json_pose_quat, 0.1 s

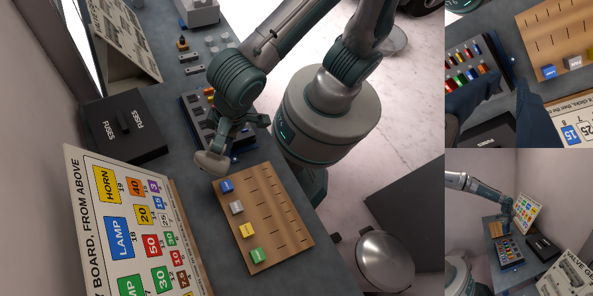R 478 190 955, 0 -1 -100, 52 85 0, 34. Camera 602 475 1524, -19 -45 -88, -96 26 7
{"arm": {"position": [0.478, 0.190, 0.955], "rotation": [0.001, 0.272, 0.962, -0.002], "gripper": 0.034}}

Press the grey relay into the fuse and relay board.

{"arm": {"position": [0.478, 0.229, 0.954], "rotation": [0.000, 0.192, 0.981, 0.002]}}
